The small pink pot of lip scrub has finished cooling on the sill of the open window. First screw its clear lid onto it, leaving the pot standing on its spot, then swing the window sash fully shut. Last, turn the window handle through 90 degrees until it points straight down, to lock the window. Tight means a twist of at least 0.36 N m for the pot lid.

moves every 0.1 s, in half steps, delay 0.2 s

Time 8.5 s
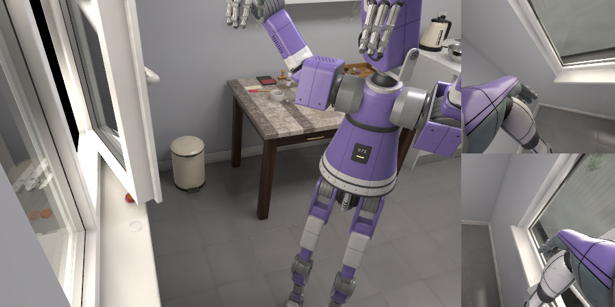C537 R516554460500600500453500412096t515488623i521606624m504606625r487607622e532561531 L576554421500600500547500588096t515512623i521394624m504394625r487393622e649546427

hold
R497506495 L497508495e492510483
R493522488502500499500e489516487 L493524488502500499500e474530456
R492540483505500497500e480536481 L492540483505500497500e462550437
R493550488e479550484 L495550488e471554445
R498554500e479560493 L499554498e489548462
R506544510e485558494 L502546507500500500500e499540481
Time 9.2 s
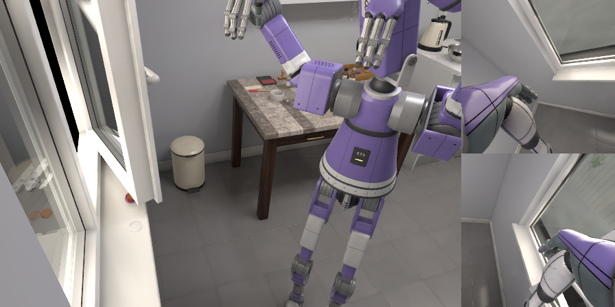C537 R515561457501600502453503412096t515488623i521606624m504606625r487607622e529565528 L575561418501600503547497588096t515512623i521394624m504394625r487393622e645553419

R508536510e492552492 L497550495502500499500e495542480
R503536505e494548490 L487560476507500496500e485552469
R500538500500500500500e494548492 L481568462510500494500e481558462
R501534502e498544493 L480566464510500494500e482558466
R504532509e500544494 L485564471509500496500e483558469
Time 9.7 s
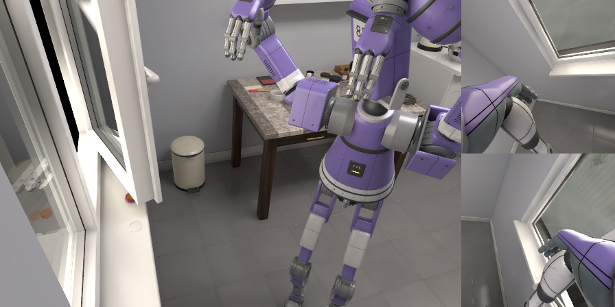C537 R515573458501600502453502412096t515488623i521606624m504606625r487607622e525580526 L573577414503600506547493588096t515512623i521394624m504394625r487393622e642566410

R506530510498500501500e500544494 L487564476509500496500e483558471
R504526507e504540493 L489554479e485554480
R503516505e508526494 L491532485502500499500e487538493
R503504505500500500500
R503498505
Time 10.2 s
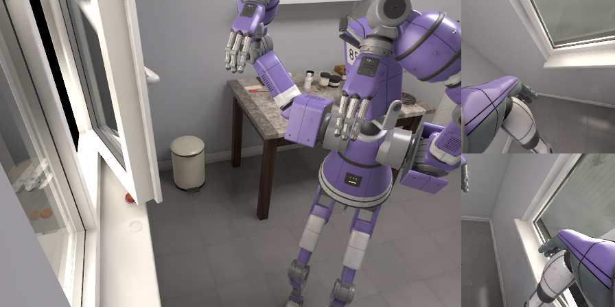C537 R516582459500600500453501412096t515488623i521606624m504606625r487607622e525593524 L569593407506599513546485587096t515512623i521394624m504394625r487393622e637582401

hold
R499504498500500500500
hold
hold
R500500500i501500500r500494501
